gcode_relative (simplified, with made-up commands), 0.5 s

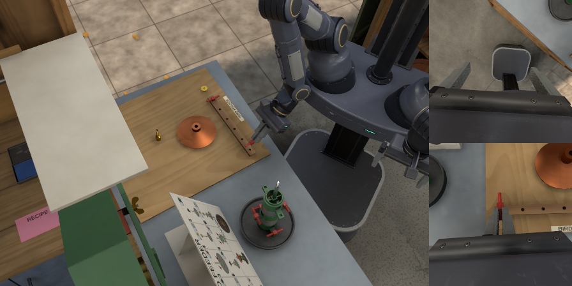R 384 -254 85, 55 -26 -80, -43 -90 0, 6. L 413 163 301, 0 0 -100, 0 -100 0, 110. Base. Camera 1114 30 1306, -45 -27 -85, -53 85 0

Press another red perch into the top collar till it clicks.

T1 G91 G1 X33.0 Y44.5 Z66.7 A3.1 B6.6 C4.6 S0.2
T2 G91 G1 X-0.5 Y-0.3 Z0.2
